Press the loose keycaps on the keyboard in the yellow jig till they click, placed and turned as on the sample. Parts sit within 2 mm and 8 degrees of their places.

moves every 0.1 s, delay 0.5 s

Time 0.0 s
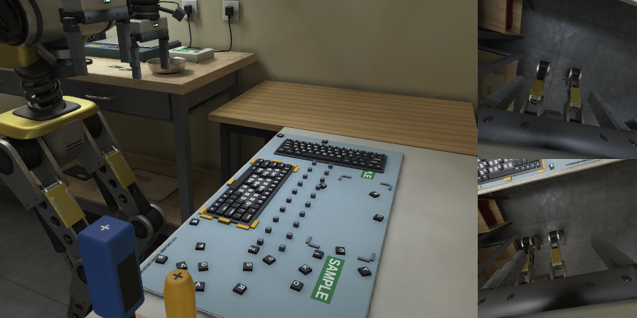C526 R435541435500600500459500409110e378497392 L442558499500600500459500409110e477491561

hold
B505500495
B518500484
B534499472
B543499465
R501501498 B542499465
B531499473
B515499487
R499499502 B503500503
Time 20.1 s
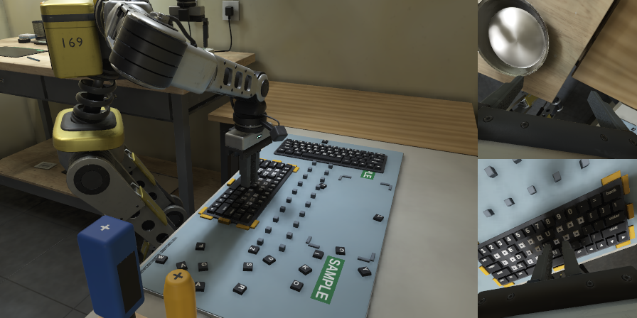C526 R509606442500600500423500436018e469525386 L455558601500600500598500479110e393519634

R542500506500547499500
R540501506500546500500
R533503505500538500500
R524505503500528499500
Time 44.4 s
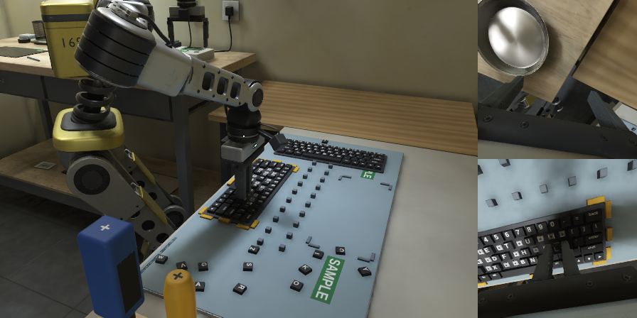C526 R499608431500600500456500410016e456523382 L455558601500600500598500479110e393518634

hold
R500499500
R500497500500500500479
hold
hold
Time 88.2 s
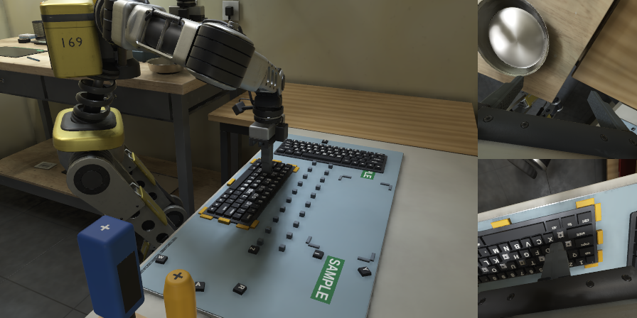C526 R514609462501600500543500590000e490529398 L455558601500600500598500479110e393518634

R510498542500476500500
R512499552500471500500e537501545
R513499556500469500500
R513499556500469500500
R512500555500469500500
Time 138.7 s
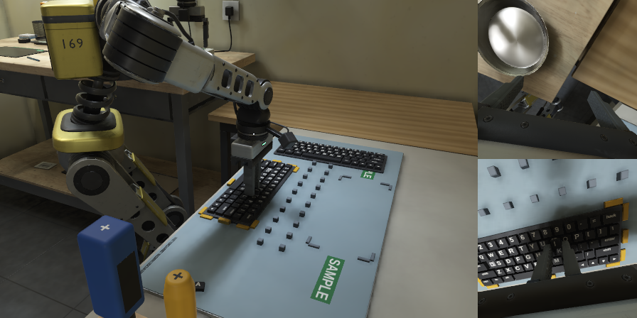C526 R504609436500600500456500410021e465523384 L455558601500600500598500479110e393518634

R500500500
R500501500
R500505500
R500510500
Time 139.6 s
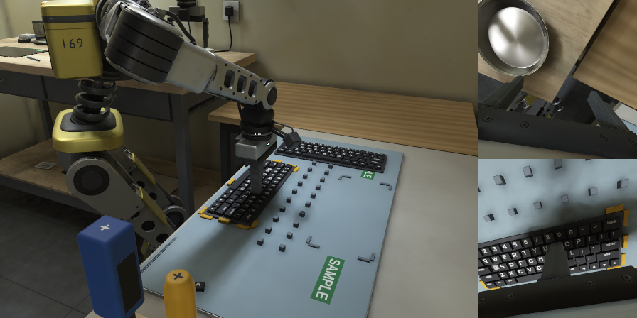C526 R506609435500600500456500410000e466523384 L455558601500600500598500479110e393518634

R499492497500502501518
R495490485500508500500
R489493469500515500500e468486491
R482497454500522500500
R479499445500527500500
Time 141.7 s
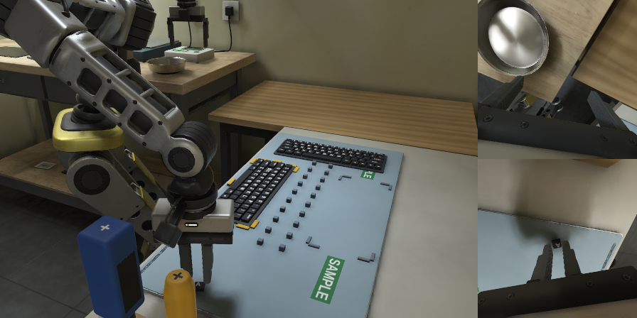C526 R481608367500600500400500505018e426508384 L455558601500600500598500479110e393518634

R500508499
hold
hold
R500501501500500500497
hold
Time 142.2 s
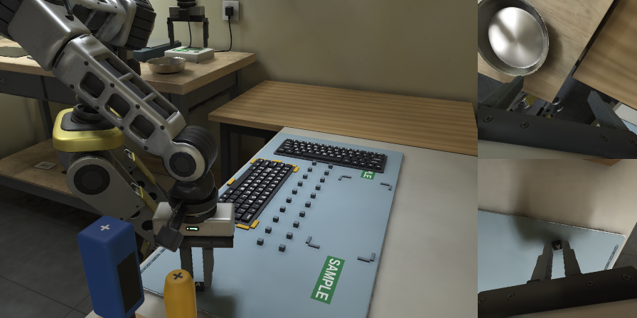C526 R481611367500600500400500504018e428509383 L455558601500600500598500479110e393518634

hold
hold
hold
hold
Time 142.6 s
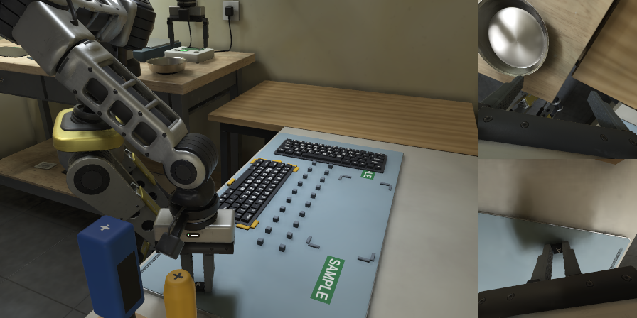C526 R481612367500600500400500505017e429509383 L455558601500600500598500479110e393518634

R501492500
R501484502500501500500e491496503
R504486514500508500500e495496502
R510492528500516500500e502494501
R516497542500524500500e511495499
R518500552500529500500e516498498
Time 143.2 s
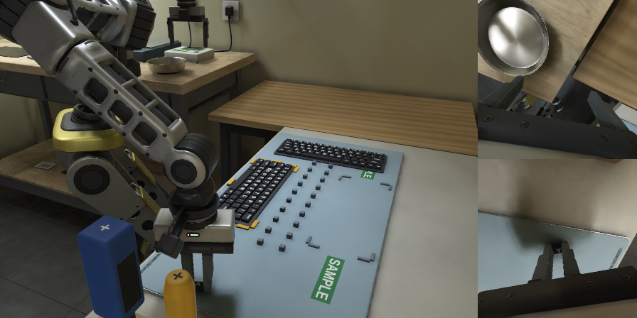C526 R481611367500600500400500504016e428509383 L455558601500600500598500479110e393518634

R519500555500532500500e519503496
R519500556500533500500e521509495
R520500556500533500500
R519501556501533500500
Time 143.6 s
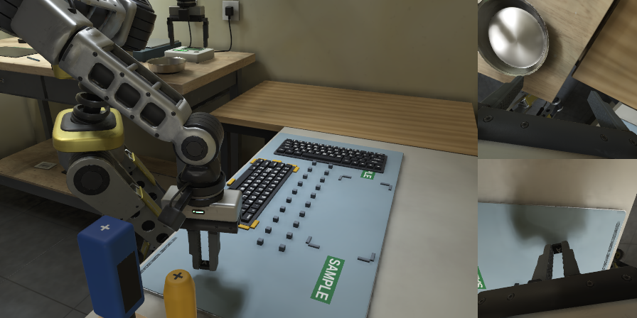C526 R485607378500600500404500526016e429507384 L455558601500600500598500479110e393518634

R519500555501533500500
R520500555500533500500
R519500556500533500500
R519500556500532500500
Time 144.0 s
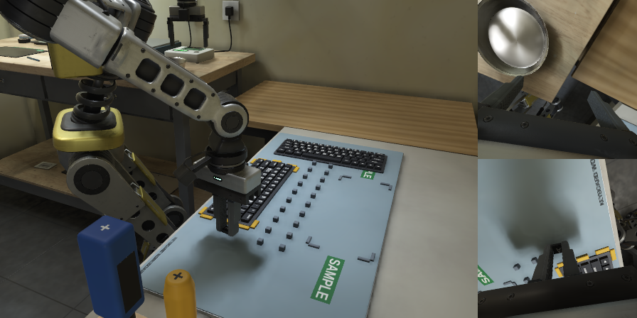C526 R494607403500600499427500568016e439510382 L455558601500600500598500479110e393518634

R520500555500532500500
R520500555500533500500
R519500555500533499500
R518501554500532499500
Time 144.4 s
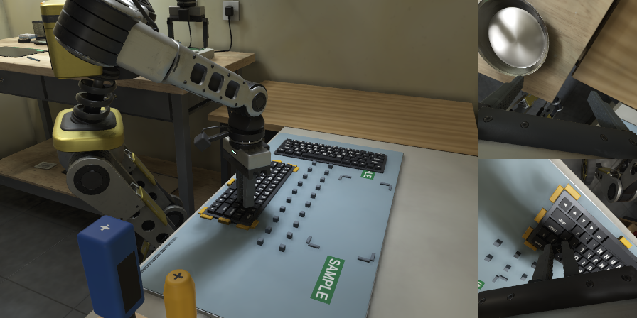C526 R502607427500600500467500594016e457519382 L455558601500600500598500479110e393518634

R515503545501527500500
R512505533501520500500e528510524
R506504518500511500500
hold
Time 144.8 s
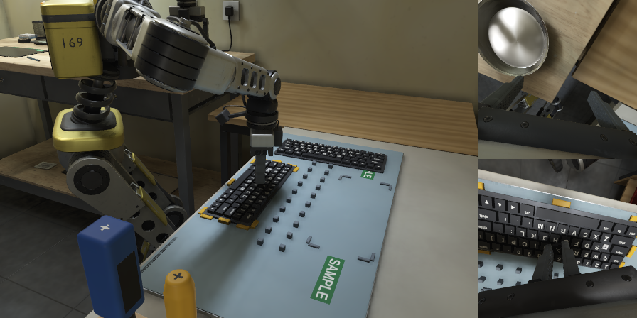C526 R511607451500600500515500599016e479529391 L455558601500600500598500479110e393518634

hold
hold
R500500500
hold
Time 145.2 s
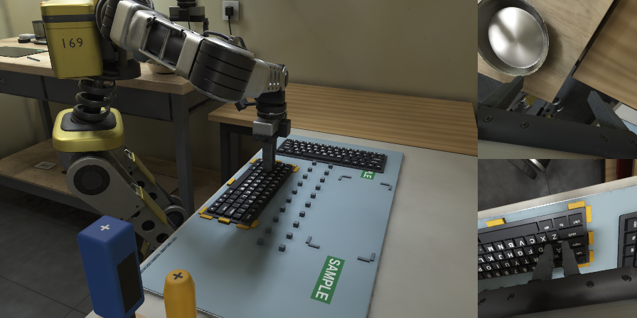C526 R516608466500600500544500590016e492535401 L455558601500600500598500479110e393518634

R500501500
R500504500
R499504500500500500505
hold
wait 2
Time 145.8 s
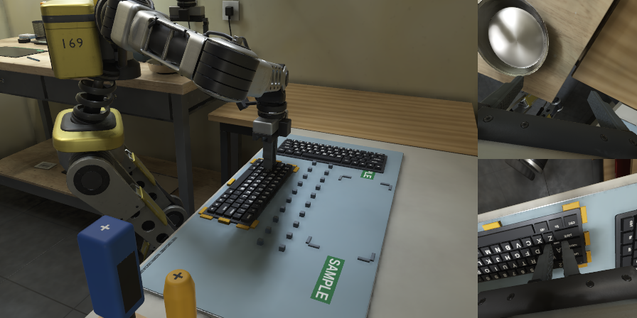C526 R516608466500600500544500590016e492535401 L455558601500600500598500479110e393518634

hold
R501498499
R501497499500500500479
R500498500
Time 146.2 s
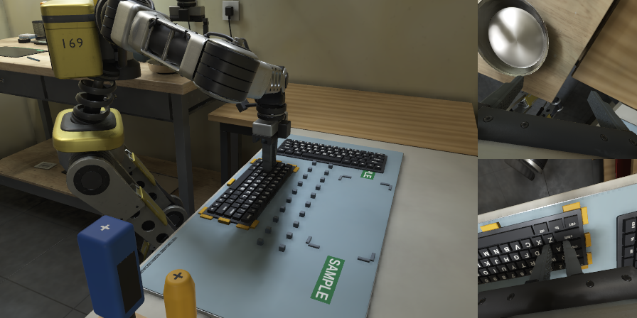C526 R516609466500600500544500590021e492535401 L455558601500600500598500479110e393518634

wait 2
R500503500
R500508500
R500509500
hold
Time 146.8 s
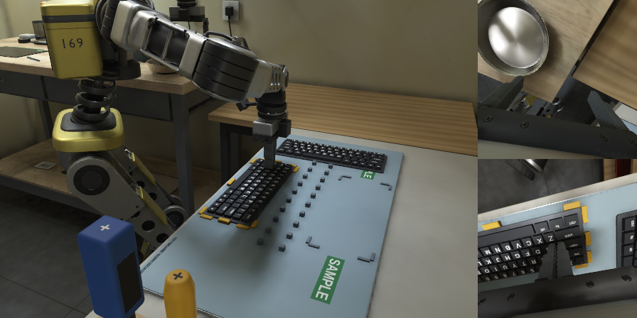C526 R516609466500600500544500590000e492535401 L455558601500600500598500479110e393518634

hold
R500497500500500500520
R500486499500500500540
R498475495500500500540
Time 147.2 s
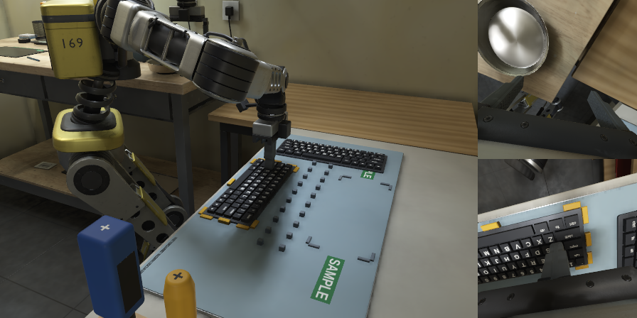C526 R516609466500600500544500590000e492535401 L455558601500600500598500479110e393518634

R495470490500500500540
R494467485500500500540
R493464481
R491461480
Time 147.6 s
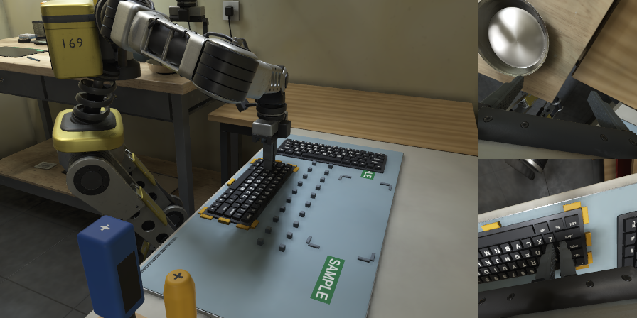C526 R516607466500600500544500590039e492534400 L455558601500600500598500479110e393518634

R491460481
R493466484
R495475488
R498487494
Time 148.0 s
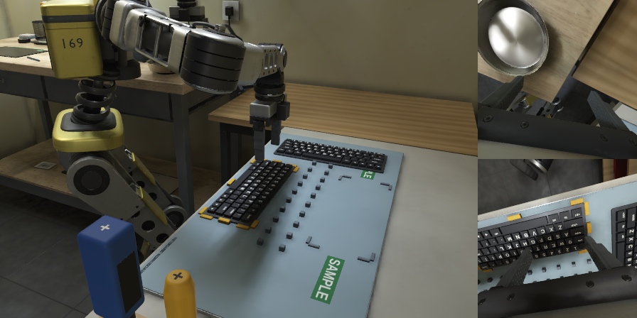C526 R514593460500600500544500590089e485529394 L455558601500600500598500479110e393518634

hold
hold
hold
hold
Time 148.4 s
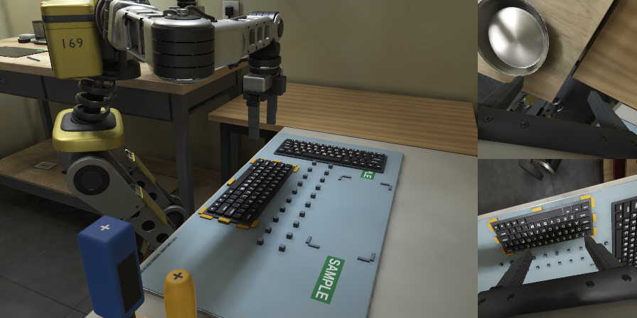C526 R510578453500600500544500590089e476524389 L455558601500600500598500479110e393518634

hold
hold
hold
hold
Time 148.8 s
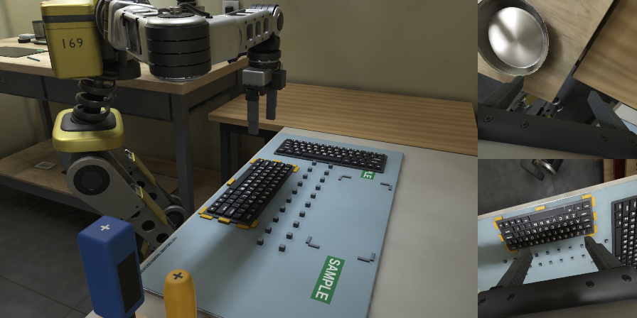C526 R510577452500600500544500590089e476524389 L455558601500600500598500479110e393518634

hold
hold
hold
hold
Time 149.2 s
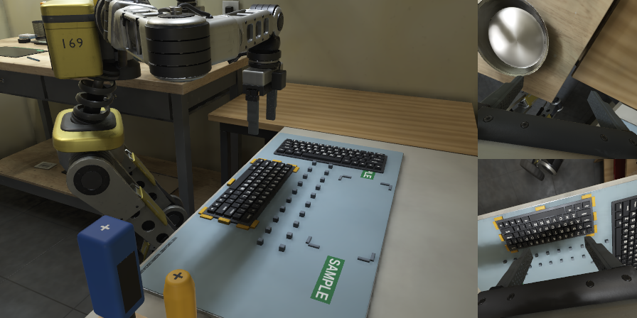C526 R510577452500600500544500590089e476524389 L455558601500600500598500479110e393518634

hold
hold
hold
hold
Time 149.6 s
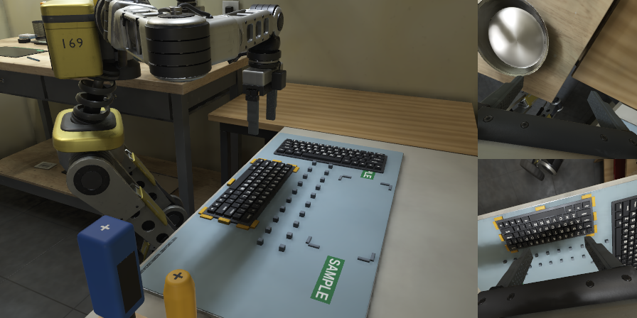C526 R510577452500600500544500590089e476524389 L455558601500600500598500479110e393518634

done
